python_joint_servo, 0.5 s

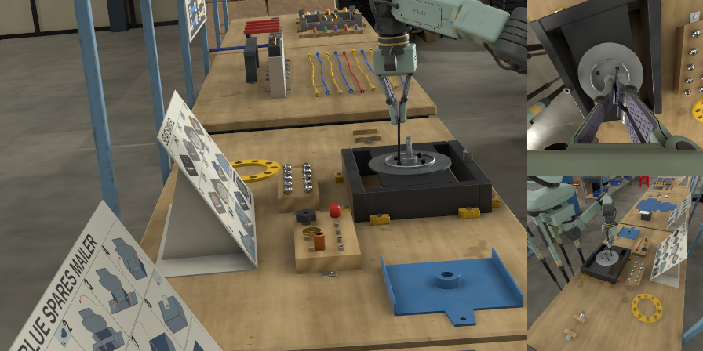R joints -68 113 65 123 56 97 -137, 563 -9 184, -3 -1 -100, 97 -26 -3, 4. Torso joints 618. Base. Camera 797 1758 614, 4 -96 -29, -100 -1 -9
arm.servo_j([-1.195, 1.966, 1.136, 2.148, 0.971, 1.692, -2.388])
arm.gripper.move(0.004)
torso.move(0.618)
base.move(0.000, 0.000, 0.000)

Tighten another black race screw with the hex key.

arm.servo_j([-1.200, 1.971, 1.148, 2.157, 0.975, 1.674, -2.434])
arm.gripper.move(0.000)
